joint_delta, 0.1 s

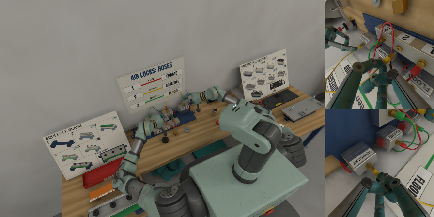R joints 52 36 -50 82 -123 52 150, 688 -148 122, 60 57 -56, 39 40 83, 20, tips 0 28 100, -5 7 148, -16 8 148. L joints 46 29 -50 95 -136 55 158, 623 35 116, 53 -67 -52, -32 42 -85, 13, tips 0 -28 101, 7 4 142, -6 5 142. Torso joints 437. Base. Camera -98 246 986, 67 -19 -72, -39 -92 -11

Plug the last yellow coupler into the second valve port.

R511496495497494515507496t500500500i489486490m513494493 L500501500502499501501501t500500500i489501494m513501493 B500500500
